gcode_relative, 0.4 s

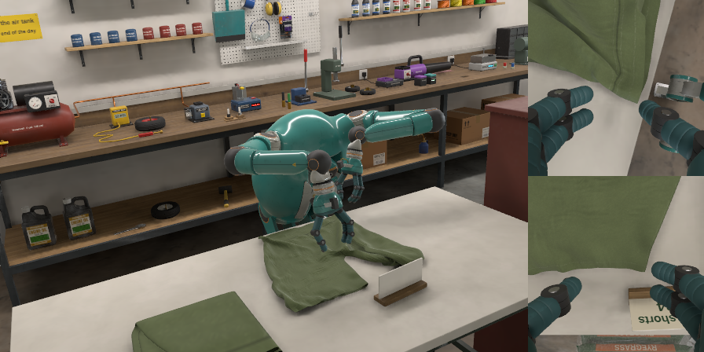R 646 -351 128, 27 0 -96, 2 100 0, 62, tips 0 -40 145, 12 39 146, -12 39 146. L 313 -29 78, 13 -37 -92, -99 -12 -9, 40, tips 0 29 146, 12 -28 147, -12 -28 147. Base. Camera 1638 -1121 781, -82 46 -33, 51 85 -8

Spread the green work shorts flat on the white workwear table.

T1 G91 G1 X5.9 Y52.8 Z4.3 A0.0 B-0.6 C1.4 S63.8
T1 M100 (middle) 0.0 2.3 -0.1
T2 G91 G1 X3.3 Y-0.4 Z11.8 A2.6 B4.8 C16.1 S40.6
